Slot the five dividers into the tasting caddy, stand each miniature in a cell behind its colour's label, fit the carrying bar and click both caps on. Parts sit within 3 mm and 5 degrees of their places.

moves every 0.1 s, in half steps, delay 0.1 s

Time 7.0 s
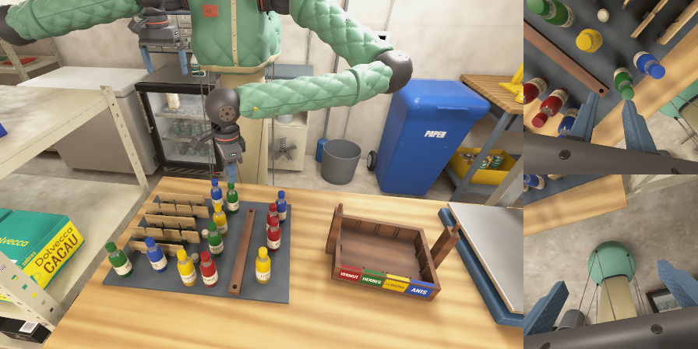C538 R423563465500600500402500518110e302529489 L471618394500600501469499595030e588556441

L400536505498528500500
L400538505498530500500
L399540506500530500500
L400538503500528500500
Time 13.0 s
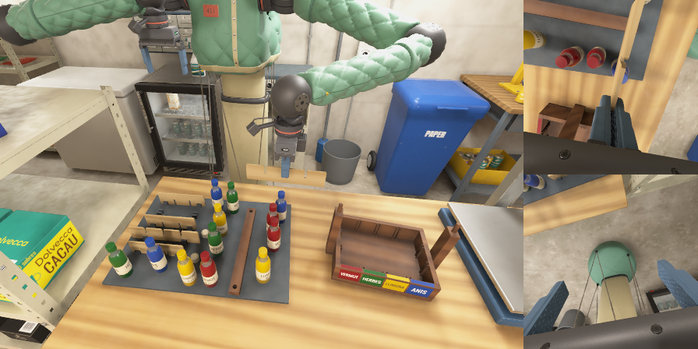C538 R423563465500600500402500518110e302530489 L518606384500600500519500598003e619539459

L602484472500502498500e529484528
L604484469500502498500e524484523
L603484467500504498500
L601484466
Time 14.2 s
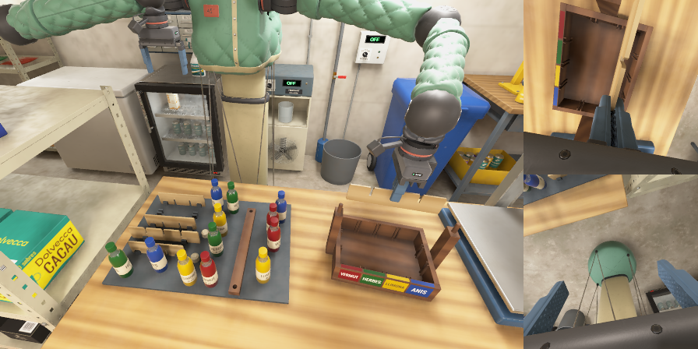C538 R423563465500600500402500518110e301530489 L580609361500600500525500597003e633533475

L500554502
L499526502
hold
L499496504
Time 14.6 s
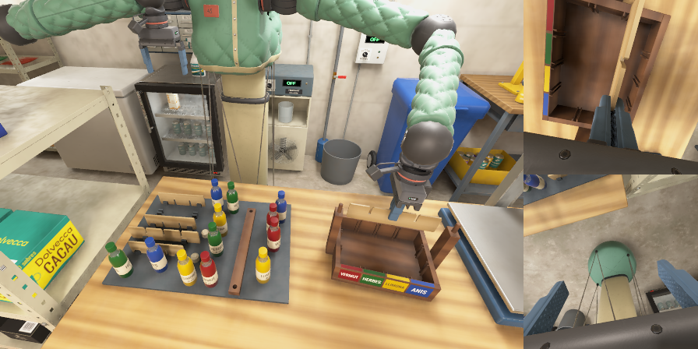C538 R423563465500600500402500518110e301530489 L582622360500600500525500597003e632537474

hold
hold
hold
hold
L496494501
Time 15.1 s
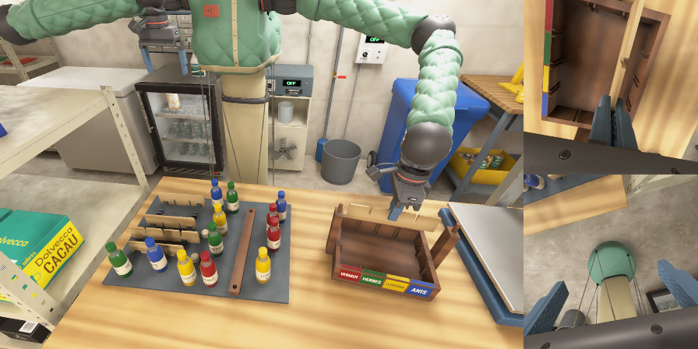C538 R423563465500600500402500518110e301530489 L582622360500600500525500597003e632537474

L494494501
hold
hold
hold
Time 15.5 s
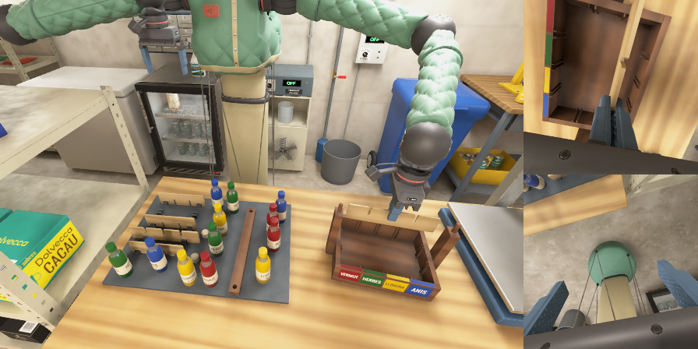C538 R423563465500600500402500518110e301530489 L581622360500600500525500597003e632537474

L501516504499500496500
L501536504499500494500
L499548504499502494500
L499548502499500494500e476520477
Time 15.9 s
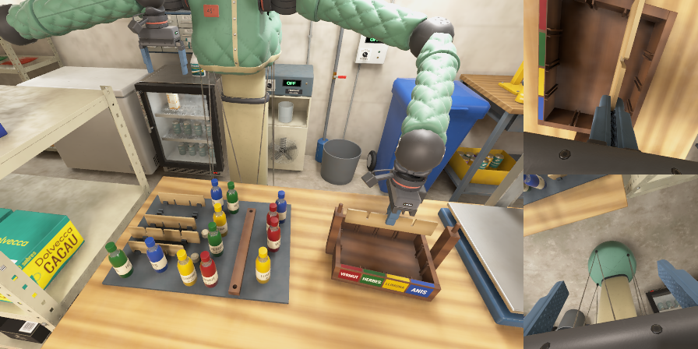C538 R423563465500600500402500518110e301530489 L582627360503600499525500597003e631539473

L497542503497500497500
L497526503
L497518505500500500500
L497516503500500502500
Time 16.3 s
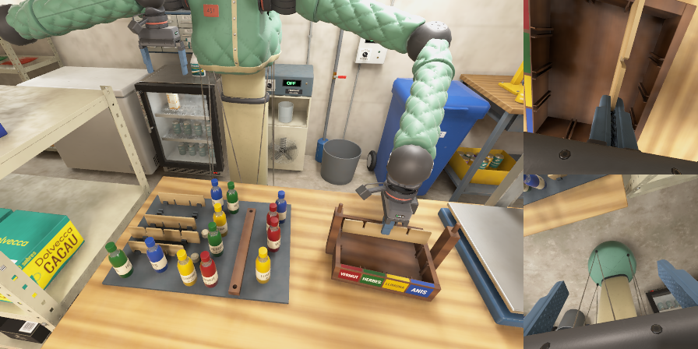C538 R423563465500600500402500518110e301529489 L581637360505600499526500597003e629542472

L499518502501500506500
L500522502502500508500
L499530502501500506500
L499536502
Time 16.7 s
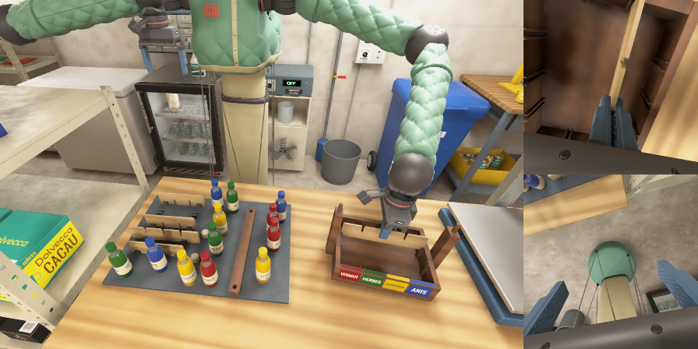C538 R423563465500600500402500518110e301529489 L581641360501600500526500597003e628544472

L499534502500500502500
L499526504
L499514504
hold
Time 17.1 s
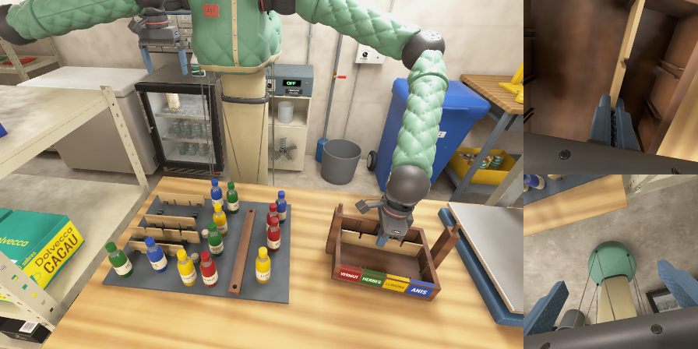C538 R423563465500600500402500518110e301529489 L581649360499600500526500597003e626547471

hold
hold
L499496502500500500527
hold
hold
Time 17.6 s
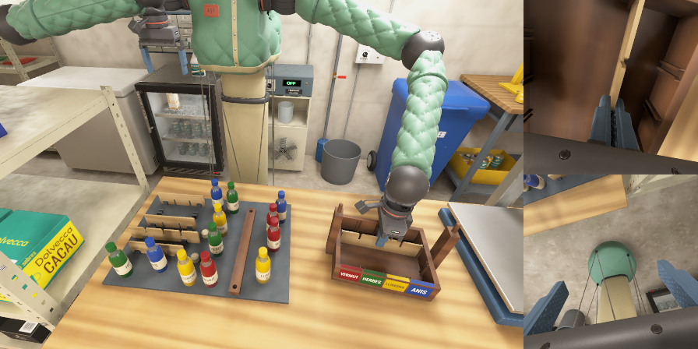C538 R423563465500600500402500518110e301530489 L581649360499600500526500597003e626548471

hold
L499496502
hold
L499492502
L499476502
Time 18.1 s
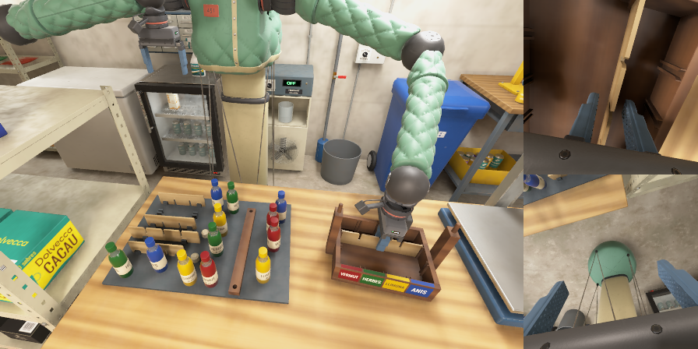C538 R423563465500600500402500518110e301529489 L581649360499600500526500597030e626548471

L499454502
L492424502e502474493
L484398504
L470390505
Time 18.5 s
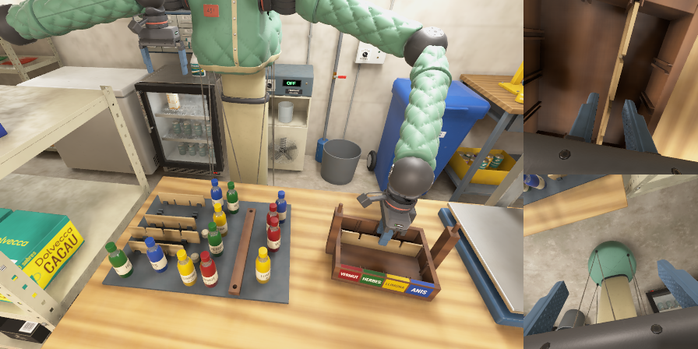C538 R423563465500600500402500518110e301530489 L580638360499600500526500597030e630541472

L458390506
L444400505500498500500
L432408506
L420420509502498500500e472488461
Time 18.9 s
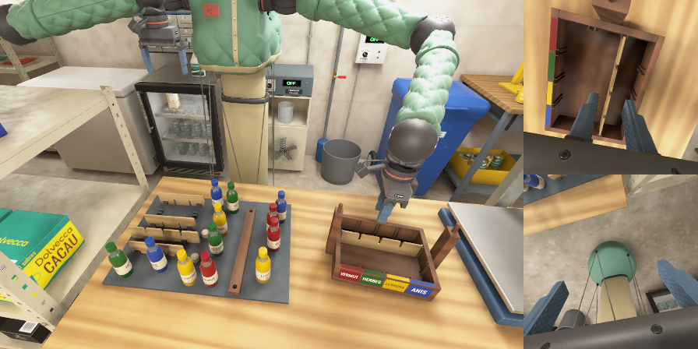C538 R423562465500600500402500518110e301530489 L573618361499600499525501597030e631537472

L412434509502498500500e467490456
L397450508500498500500
L389474510500496500500
L385490511
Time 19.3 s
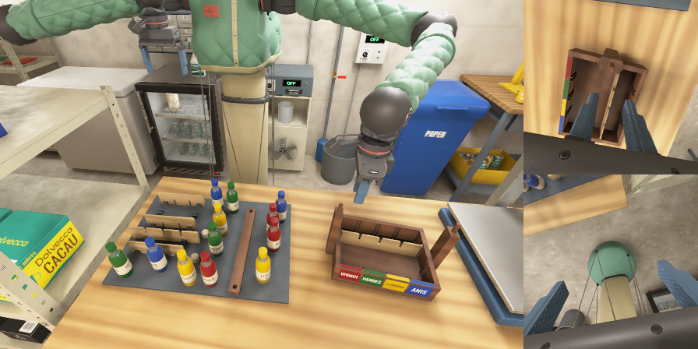C538 R423563465500600500402500518110e301530489 L551604362500600500523500597030e624535464

L385502511500496500500
L388508512e435520442
L385512511500498500500
L385514511500496500500
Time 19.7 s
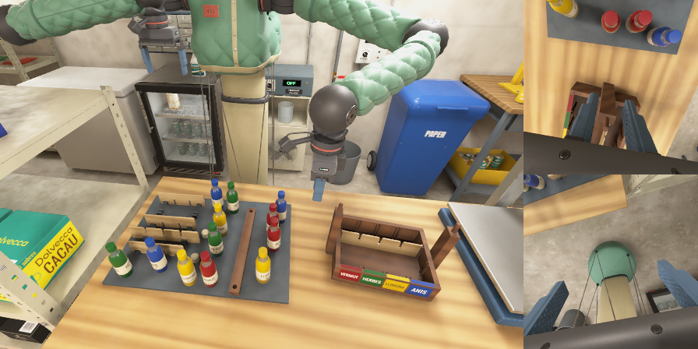C538 R423563465500600500402500518110e302530489 L526605364500600500521500598030e613539453

L390518512
L389518510500498500500
L387518510498498500500e418522448
L385518511498496500500
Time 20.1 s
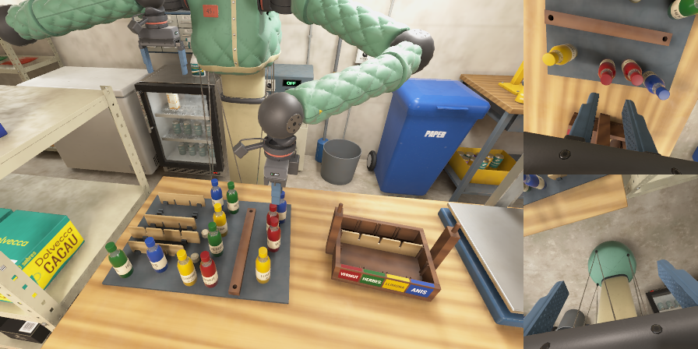C538 R423563465500600500402500518110e302530489 L502609365500600500519500598030e599544444

L389516510500496500500
L390518512
L388516512500498500500
L391518509498496500500e405524463
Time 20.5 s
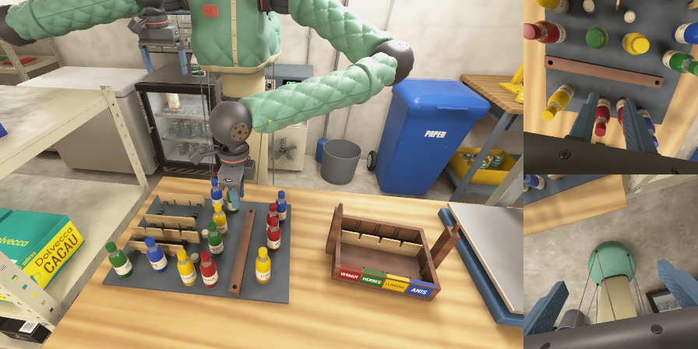C538 R422563465500600500402500518110e302530489 L478614367500600500517500599030e582549436

L387520510e399522464
L391526509500496500500e396524469
L396532511
L398542510500498500500
